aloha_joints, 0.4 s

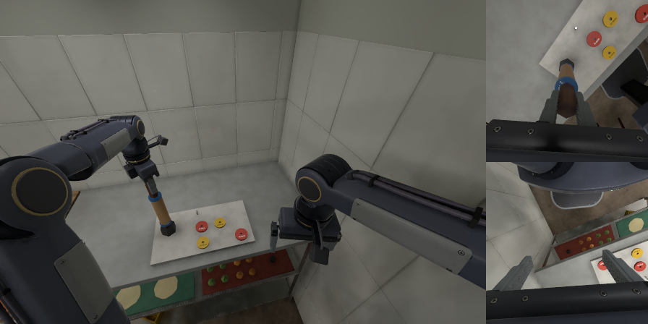R joints -41 1 -4 112 -16 79 42, 295 -107 1121, 0 0 -100, 0 100 0, 110. L joints -5 22 -18 77 -13 78 131, 486 352 1093, 0 0 -100, -63 -78 0, 24. Torso joints 532. Base. Camera 58 7 1559, 78 6 -62, 8 -100 0
[-0.081, 0.378, -0.319, 1.350, -0.230, 1.364, 2.292, 0.22, -0.716, 0.024, -0.064, 1.957, -0.280, 1.386, 0.735, 1.00, 0.532, 0.000, 0.000, 0.000]

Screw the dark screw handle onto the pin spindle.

[-0.015, 0.373, -0.223, 1.347, -0.271, 1.373, 1.714, 0.00, -0.716, 0.024, -0.064, 1.957, -0.280, 1.386, 0.735, 1.00, 0.532, 0.000, 0.000, 0.000]
